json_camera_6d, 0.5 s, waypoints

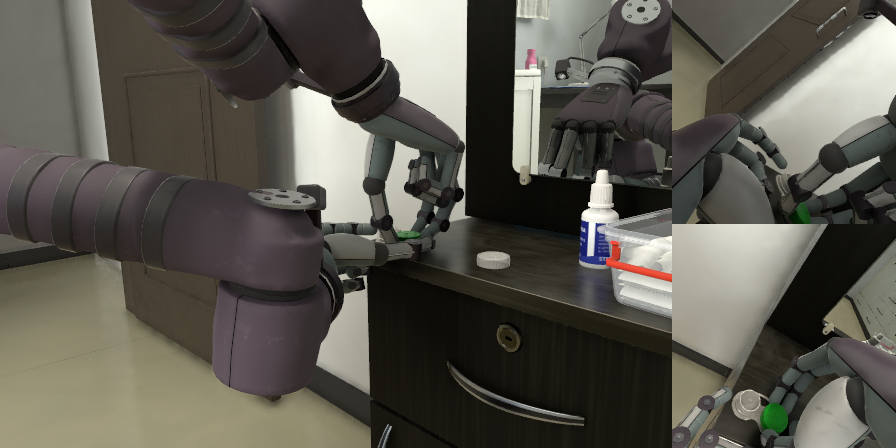R 74 9 645, 4 95 30, 86 -18 48, 23, tips 15 24 139, 24 62 140, 7 61 140, -10 37 58, -23 35 52. L 61 14 658, 80 -15 59, 60 15 -78, 47, tips 15 2 139, 15 -85 141, 7 -35 80, -9 -32 70, -22 -32 62. Camera 789, -4 -98 -21
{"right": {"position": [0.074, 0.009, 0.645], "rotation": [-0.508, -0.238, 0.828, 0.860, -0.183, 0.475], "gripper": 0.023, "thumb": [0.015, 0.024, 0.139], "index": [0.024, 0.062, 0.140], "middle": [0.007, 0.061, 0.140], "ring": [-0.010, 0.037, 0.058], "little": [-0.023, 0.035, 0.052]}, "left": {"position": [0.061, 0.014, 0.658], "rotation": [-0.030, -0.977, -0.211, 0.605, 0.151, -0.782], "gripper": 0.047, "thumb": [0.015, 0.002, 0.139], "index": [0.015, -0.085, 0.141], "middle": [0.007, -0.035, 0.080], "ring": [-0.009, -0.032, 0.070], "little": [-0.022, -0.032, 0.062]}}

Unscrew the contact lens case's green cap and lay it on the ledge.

{"right": {"position": [0.072, 0.010, 0.643], "rotation": [-0.508, -0.238, 0.828, 0.861, -0.183, 0.475], "gripper": 0.008, "thumb": [0.016, 0.037, 0.136], "index": [0.022, 0.054, 0.138], "middle": [0.006, 0.055, 0.138], "ring": [-0.010, 0.037, 0.058], "little": [-0.023, 0.035, 0.052]}, "left": {"position": [0.061, 0.012, 0.657], "rotation": [-0.032, -0.977, -0.213, 0.591, 0.153, -0.792], "gripper": 0.047, "thumb": [0.015, 0.002, 0.140], "index": [0.015, -0.085, 0.141], "middle": [0.007, -0.035, 0.080], "ring": [-0.009, -0.032, 0.070], "little": [-0.023, -0.032, 0.063]}}
